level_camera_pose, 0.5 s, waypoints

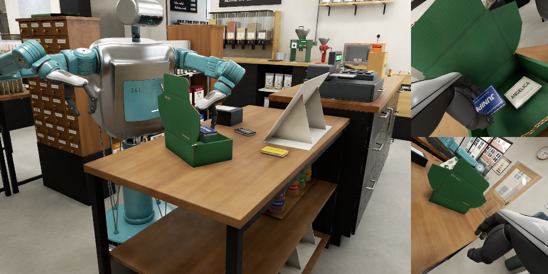R -376 222 981, 20 98 -2, 97 -20 -9, 33, tips 15 23 125, 21 71 126, 4 71 125. L -1 316 1118, 0 100 1, 86 0 50, 48, tips 15 -16 124, 21 -79 125, 4 -80 125. Base. Camera 425, 0 30 95, 100 0 0
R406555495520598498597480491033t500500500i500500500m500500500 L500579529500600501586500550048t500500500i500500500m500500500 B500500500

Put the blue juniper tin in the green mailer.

L499599528500600500587500549034t502471493i499521496m500509498
